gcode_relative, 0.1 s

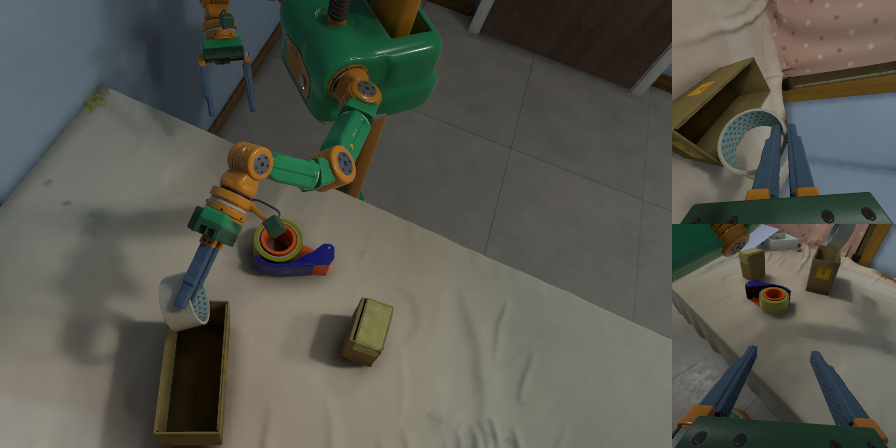R 317 90 129, 13 84 -53, 99 -15 0, 72. L 533 502 235, 66 62 -41, 38 20 90, 8. Camera 563 816 1014, -33 -39 -86, -90 41 15

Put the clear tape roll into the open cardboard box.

T2 G91 G1 X-2.6 Y10.1 Z0.0 A-1.7 B-1.4 C2.6 S0.0
